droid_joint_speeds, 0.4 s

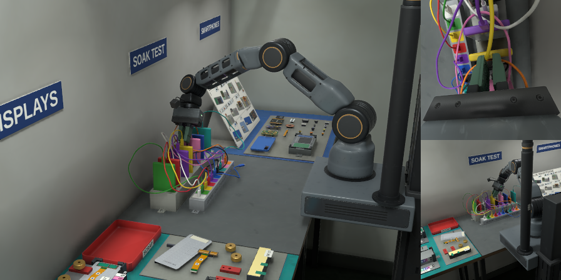R joints 10 48 72 34 70 -116, 616 2 174, -1 54 -84, 100 2 0, 10. Torso joints 576. Base. Camera -23 1650 802, 29 -89 -34, -95 -31 0

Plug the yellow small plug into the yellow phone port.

[0.00, 0.00, 0.00, 0.00, 0.00, 0.00, 0.73, 0.001, 0.000, 0.000, 0.000]
